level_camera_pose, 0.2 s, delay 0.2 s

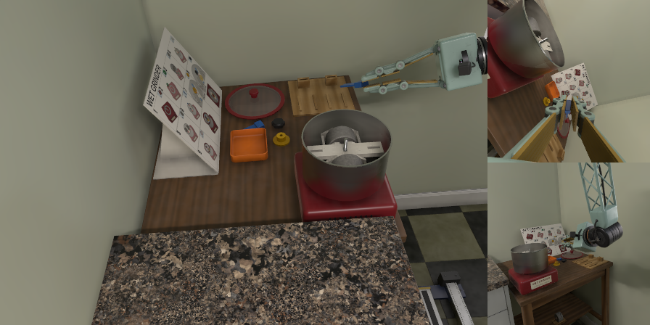R 268 621 914, -96 26 10, -18 -86 48, 13. Camera 850, -7 69 72, 100 10 0
R567655478404526510482414548013

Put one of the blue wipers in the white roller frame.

R553643462413547511478440577000
